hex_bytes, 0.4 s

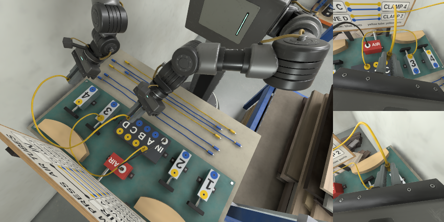R -324 530 368, -72 60 -35, -51 -10 86, 12. L -88 531 219, -66 62 -43, -52 4 85, 12. Base. Camera 768, 6 91 42, 100 -7 0

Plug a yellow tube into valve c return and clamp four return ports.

4438029D37CA8CD94DFFF44086A9D784190C77DFFF800800800
